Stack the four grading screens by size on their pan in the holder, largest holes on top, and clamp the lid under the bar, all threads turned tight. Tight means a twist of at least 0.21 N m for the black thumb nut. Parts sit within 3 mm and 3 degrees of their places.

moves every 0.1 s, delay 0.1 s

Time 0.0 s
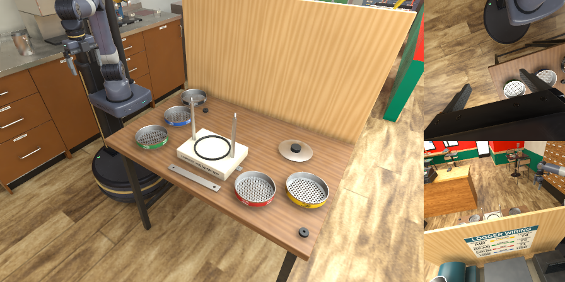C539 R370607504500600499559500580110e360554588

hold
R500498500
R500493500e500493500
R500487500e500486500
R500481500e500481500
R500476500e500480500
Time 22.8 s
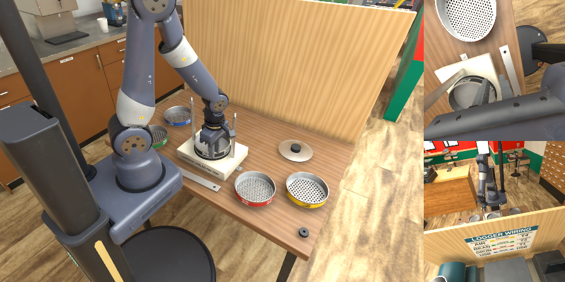C539 R512654413500600501442501418024e474522401

R539514449
R538520450
R535524454
R526528466
R516526479
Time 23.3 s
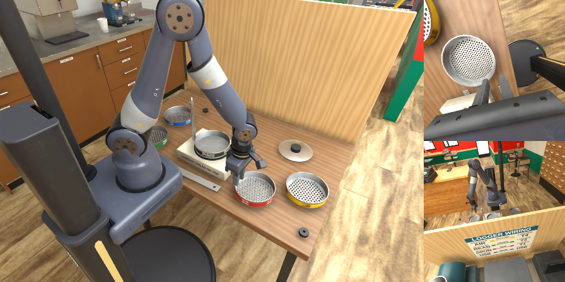C539 R529664390499600501442500418024e493531390

R507517491
hold
hold
R500499500500500500500
R500500500
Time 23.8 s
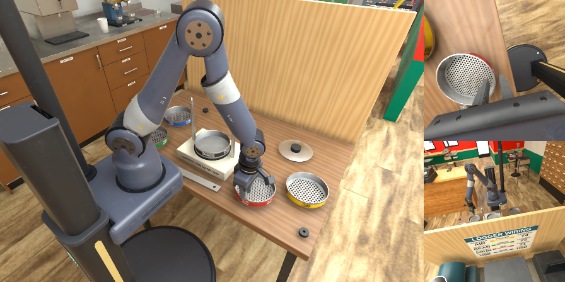C539 R532669386500600500443500418024e498534388

hold
hold
hold
R500511500
R501522500
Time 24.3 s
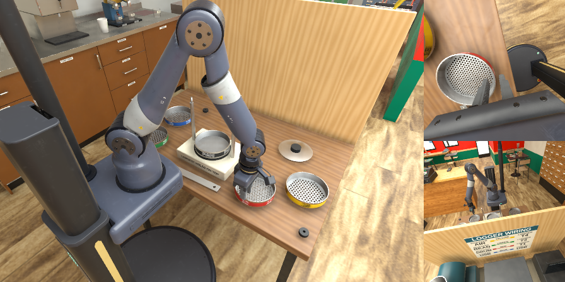C539 R532673386500600500443500418024e499535388

R502526500
R501522500
R500514500
R499505500
hold
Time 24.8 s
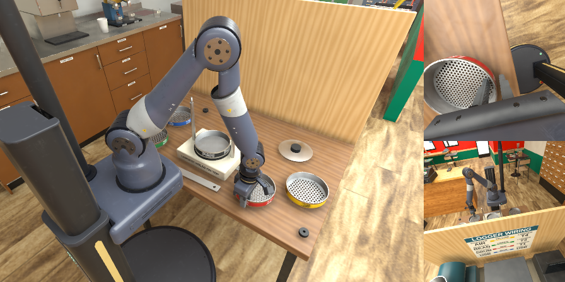C539 R533681386500600500443500418024e507542388

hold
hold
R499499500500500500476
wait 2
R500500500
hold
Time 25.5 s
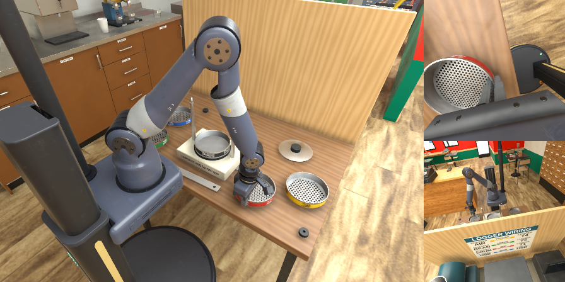C539 R533681386500600500443500418002e507542388

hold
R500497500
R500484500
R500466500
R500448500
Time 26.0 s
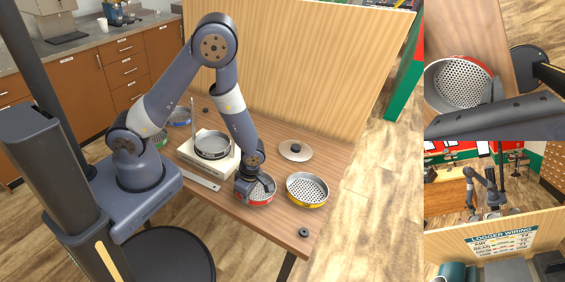C539 R533674386499600500443500418007e501537388

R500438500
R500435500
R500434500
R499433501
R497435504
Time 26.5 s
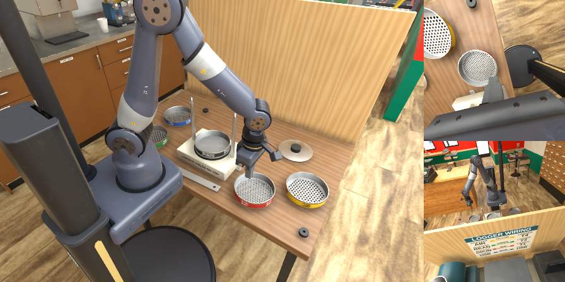C539 R533635387500600500443500418000e473521390

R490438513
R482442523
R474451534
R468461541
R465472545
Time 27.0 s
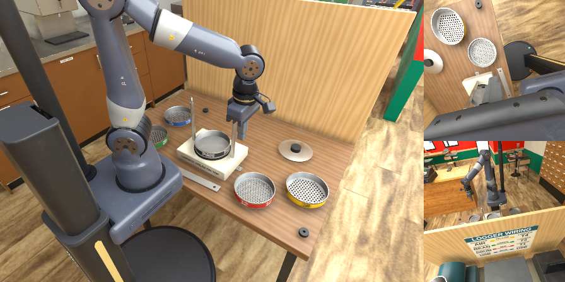C539 R522610400500600500443500418000e446516392

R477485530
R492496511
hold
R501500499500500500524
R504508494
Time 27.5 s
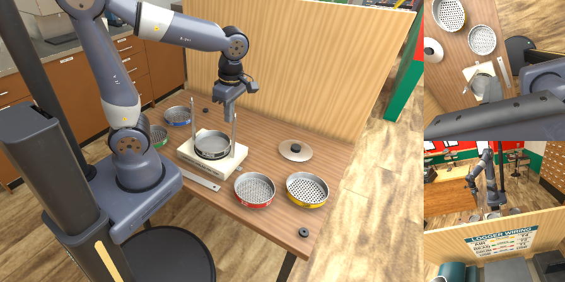C539 R516606408500600500443500418001e440516391

R509521487
R515536480
R519546475
R519553473
R519556474
